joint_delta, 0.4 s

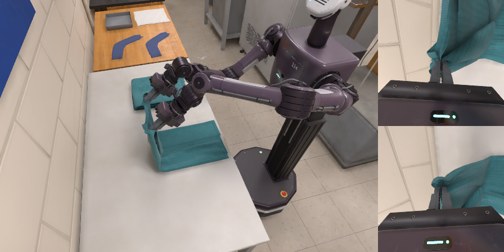R joints 49 -3 -23 80 20 -81 94, 742 -83 297, 75 0 -66, -66 0 -75, 4. L joints 116 18 -119 75 -50 -11 58, 746 93 296, 75 -1 -67, -67 0 -75, 3. Torso joints 769. Base. Camera 748 682 987, -16 -63 -76, -97 25 -1

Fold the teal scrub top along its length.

R461538458602530445510498 L535540502612472468554497 B500500500
